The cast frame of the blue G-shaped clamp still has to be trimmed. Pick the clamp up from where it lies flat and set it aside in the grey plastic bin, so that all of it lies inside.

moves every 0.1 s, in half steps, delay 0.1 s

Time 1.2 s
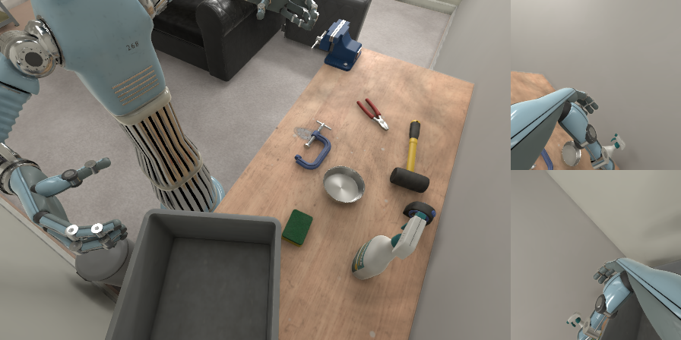C559 R438593294590510543544496410108t516523626i525655627m507655627r489656622l472656603e320631331 L518584413503518402401491495108t516477626i525345627m507345627r489344622l472344603e464584528

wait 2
Lr500512503l500503502
Lr499548501l502530515
Li501500500r500579477l507571508
Lr501573450l509586472
Lr502540454l504557448
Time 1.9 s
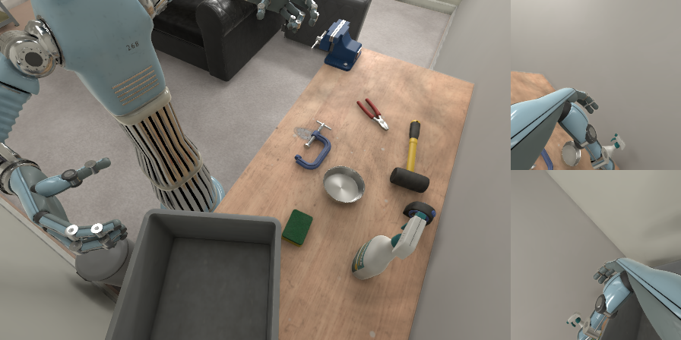C559 R438593294590510543544496410108t516523626i525655627m507655627r489656622l472656603e320631331 L518584413503518402401491495108t516477626i525345627m507345627r488413611l477400617e464584528

Lr501511478l502521459
Lr501501496l500502480
Lt500501499r501501497
L502504500t500494501i500508500m500508500r501501495l501500495
L512518501505500497500t500488500i500512500m500512500r500501496e504510499
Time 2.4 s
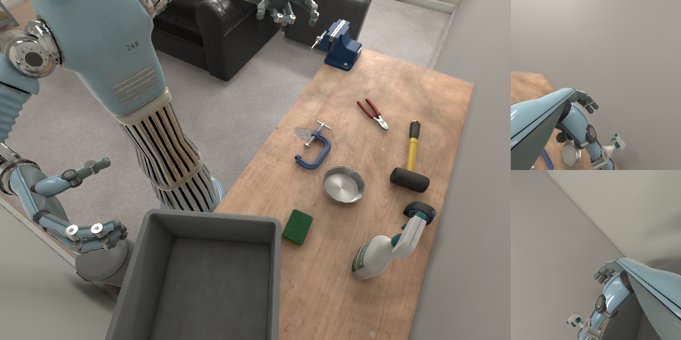C559 R438593294590510543544496410108t516523626i525655627m507655627r489656622l472656603e320631331 L518584413503518402401491495108t516477626i526345627m507345627r491436575l479439565e464584528

L524538501510502492500t500488500i500512500m500512500e504514501
L532560503515504487500t500491500i500512500m500512500e504522499
L536574504522504484500t500491501i500512500m500512500e506522499
L533580501527504481500i500512500m500512500e512516492
L529582500527504479500t500494499i500512500m500512500e515522489
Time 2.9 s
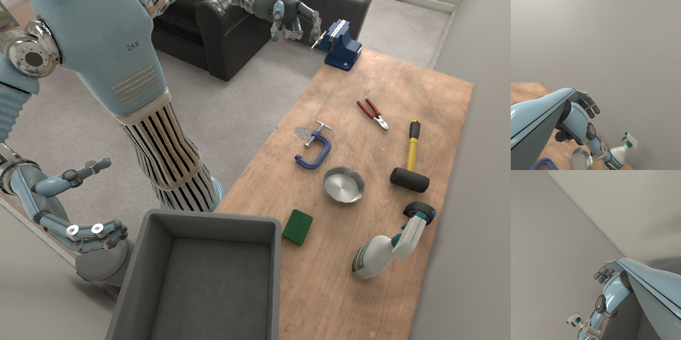C559 R438593294590510543544496410108t516523626i525655627m507655627r489656622l472656603e320631331 L526599414503531405400502497080t516462630i526366627m506366627r491437572l479439563e465588527

L524578501529504480500t500495499i500512500m500512500e514532491
L522574501529504480500t500494500i500512500m500512500e515532489
L518570500529504480500t500490500i500505500m500505500e514532491
Re500500498 L516570499529504480500t500490500i500505500m500505500e512530490
L515566499529504480500t500489499
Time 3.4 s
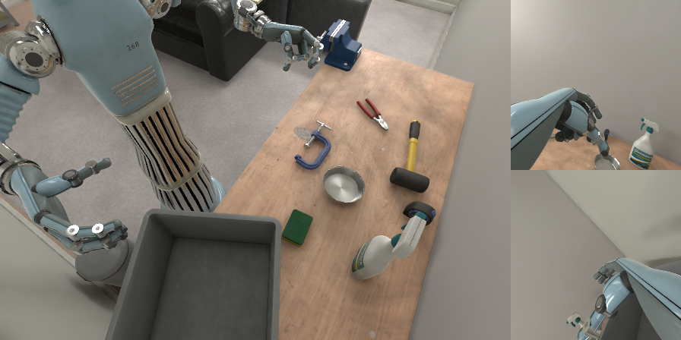C559 R438593294590510543544496410108t516523626i525655627m507655627r489656622l472656603e320631331 L532621414508554417403523505053t516451628i526382627m506382627r491437572l479439563e469597525

L513568499529504480500t500489499
L515566499529504480500t500501500
L513564499529504480500t500497500i499504499m500504499r500500497l501500498
L513566499529504480500t500499500i500501500m501500500r500500499l501500500e509536486
L511568498529506480500t500492500i500503500m500502500r500500498l501500499e507536487
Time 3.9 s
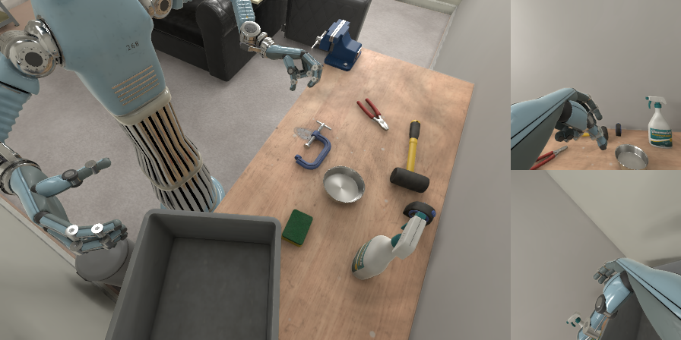C559 R438593294590510543544496410108t516523626i525655627m507655627r489656622l472656603e320631331 L537640414518573434409539517039t516442628i525387627m506386627r491437571l479439562e472606522

L511568496529506480500t500488499i500505500m500505499r500500496l501500497e505540487
L511570498529504480500t500501500i500498500m500499500r500500501l501500501e503544484
L511572498527504479500t500502499e502548482
L511576496527506479500l500500502e500550480
L511582496529506480500l500500501e497554477
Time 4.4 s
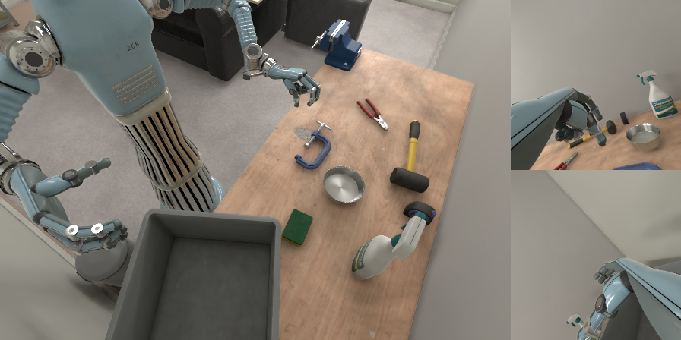C559 R438593294590510543544496410108t516523626i525655627m507655627r489656622l472656603e320631331 L541661414531583454420549534036t516438627i525386627m507385627r491437572l480439562e473618517

L513588499529504480500e493558474
L513592499527504479500t500501500e492560472
L511590498522504482500e490558471
L509574498517502487500
L506552501512500492500
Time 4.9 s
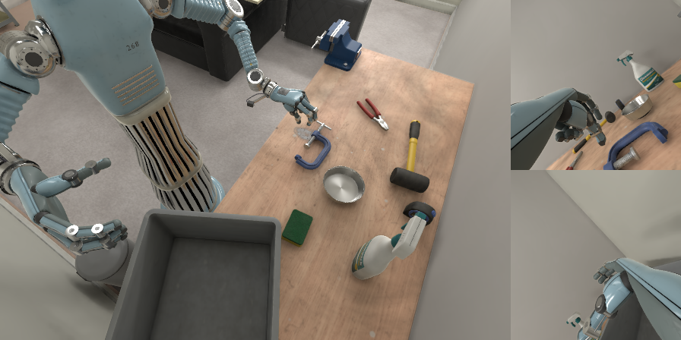C559 R438593294590510543544496410108t516523626i525655627m507655627r489656622l472656603e320631331 L545685414545585473431553550035t516437627i526385627m507385627r491437572l479440563e471634510

L504524501
hold
hold
hold
hold
L509508496503500507500t500499500
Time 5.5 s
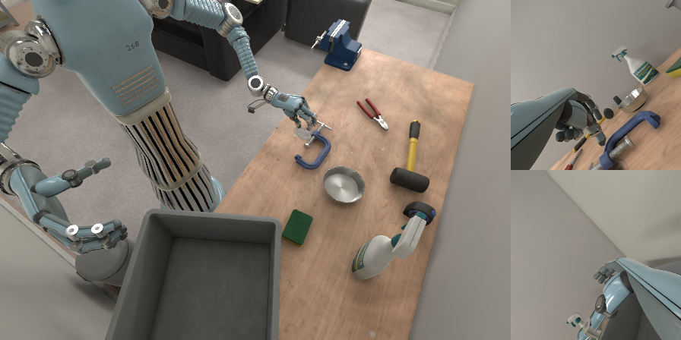C559 R438593294590510543544496410108t516523626i525655627m507655627r489656622l472656603e320631331 L546690414547585476432552552035t516437627i526385627m507385627r491437572l479440563e470638507

L518518492507500516500t500496500i500502500m500502500r500500498l501500499
L525524489511500523500t500498499i500503500m500503500r500500499l501500500
L525524487515502528500t500495500i500503500r500500498l501500499
L525522489516500530500t500500499i500501500m500500501r499499500l500500501
L522522490516500530500t500501500m500500501
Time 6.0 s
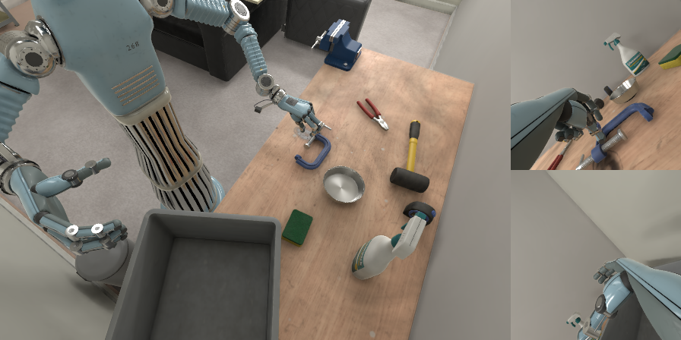C559 R438593294590510543544496410108t516523626i525655627m507655627r489656622l472656603e320631331 L550696412531594484425534556028t516432627i526388627m507388627r491437571l480440562e477633502

L520524492516500530500
L518528492516500530500m500501499l501500500
L518532494515500528500
L515532495511500523500
L509532496507500514500
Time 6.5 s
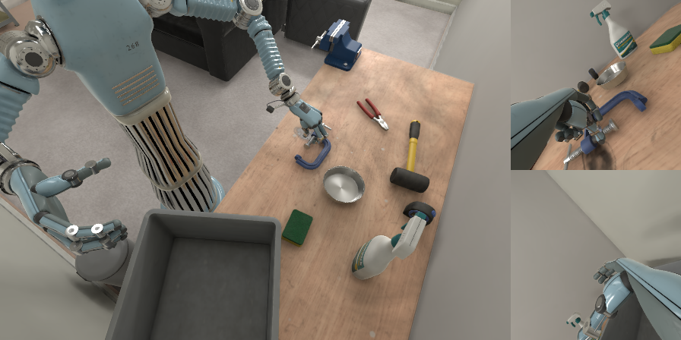C559 R438593294590510543544496410108t516523626i525655627m507655627r489656622l472656603e320631331 L555704410504600498419505559030t516434626i526388627m507388627r490437572l479439563e490621491

L503530497
L498528500
L500522500500498500500
L500512502
hold
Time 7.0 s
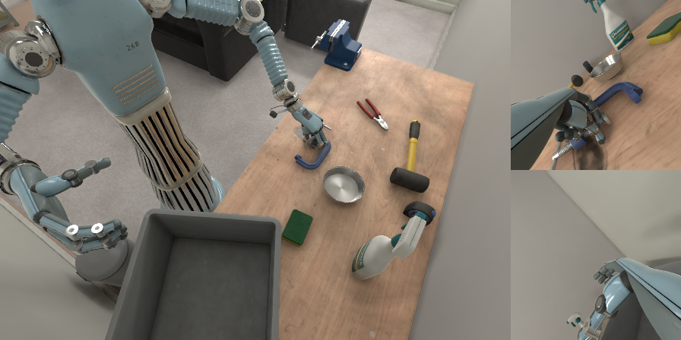C559 R438593294590510543544496410108t516523626i525655627m507655627r489656622l472656603e320631331 L555712410500600500419500559030t516434626i526388627m507388627r490437572l479439563e491623484

hold
hold
L500504500
L500506498
hold
Li500499501
